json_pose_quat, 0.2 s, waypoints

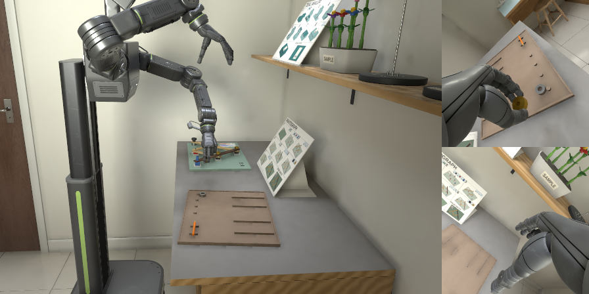R 451 -330 580, 0 0 -100, 100 0 0, 81, tips 13 -10 103, 18 89 104, 3 90 105, -11 90 102, -24 88 86. L 435 -77 146, 0 0 -100, -10 100 0, 18, tips 13 -23 104, 20 -54 105, 5 -54 105, -9 -35 47, -18 -35 43. Base. Camera 395 -1506 657, 7 95 -30, 100 -6 3
{"right": {"position": [0.451, -0.330, 0.580], "rotation": [0.001, -0.707, -0.707, 0.002], "gripper": 0.081, "thumb": [0.013, -0.010, 0.103], "index": [0.018, 0.089, 0.104], "middle": [0.003, 0.090, 0.105], "ring": [-0.011, 0.090, 0.102], "little": [-0.024, 0.088, 0.086]}, "left": {"position": [0.435, -0.077, 0.146], "rotation": [0.000, 0.050, -0.999, 0.000], "gripper": 0.018, "thumb": [0.013, -0.023, 0.104], "index": [0.020, -0.054, 0.105], "middle": [0.005, -0.054, 0.105], "ring": [-0.009, -0.035, 0.047], "little": [-0.018, -0.035, 0.043]}, "base": [0.000, 0.000, 0.000]}

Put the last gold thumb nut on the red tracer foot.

{"right": {"position": [0.450, -0.330, 0.581], "rotation": [0.000, -0.707, -0.707, 0.000]}, "left": {"position": [0.434, -0.077, 0.147], "rotation": [-0.002, 0.052, -0.999, -0.001], "gripper": 0.004, "thumb": [0.014, -0.033, 0.102], "index": [0.019, -0.048, 0.104], "middle": [0.005, -0.049, 0.104], "ring": [-0.008, -0.035, 0.048]}, "base": [0.008, 0.079, 0.042]}
